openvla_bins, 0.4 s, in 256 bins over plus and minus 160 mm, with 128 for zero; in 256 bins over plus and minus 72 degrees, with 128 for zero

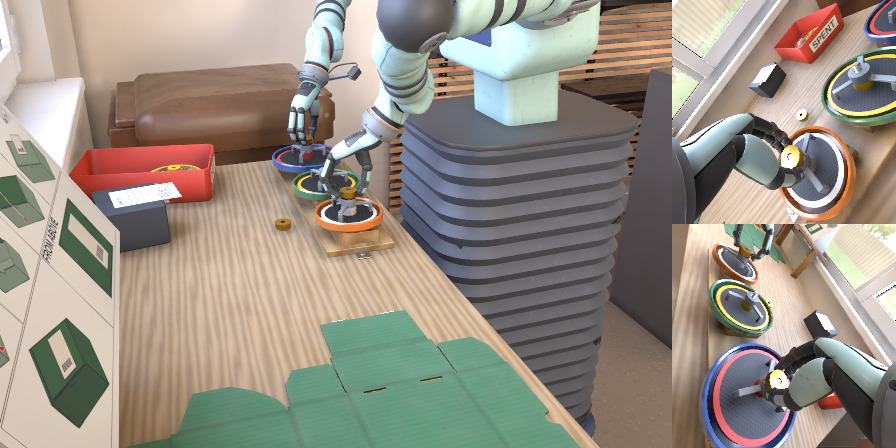R -64 -184 1443, 2 90 43, -55 37 -75, 22, tips 13 22 105, 20 56 106, 5 57 105. L 21 -58 1170, 2 90 43, 100 -5 5, 29, tips 13 -18 104, 20 -60 105, 5 -60 105. Base. Camera 529, -2 -91 -42

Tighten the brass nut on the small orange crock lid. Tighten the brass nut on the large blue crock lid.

128 129 128 128 128 128 22 128 128 128 128 128 128 128 128 128 128 127 128 128 118 123 75 128 130 128 128 130 128 128 133 128 128 128 128
